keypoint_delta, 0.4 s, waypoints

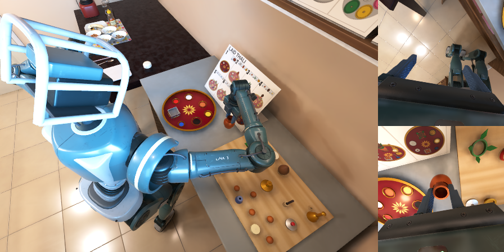R 201 722 543, 0 100 0, 45 0 -89, 34. L -464 610 668, 0 100 0, 85 0 -53, 110. Base. Camera 848, -1 82 57, 100 1 0

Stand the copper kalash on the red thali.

R419512631502501494493501510 L500500500 B500500500
